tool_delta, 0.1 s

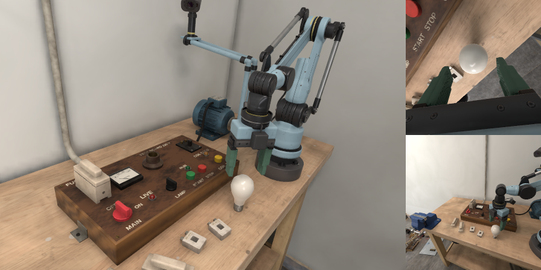R 138 331 535, 0 100 0, 98 0 21, 74. Camera 1340, 4 42 91, 100 -9 0

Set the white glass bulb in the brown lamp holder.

R500500516500500490500
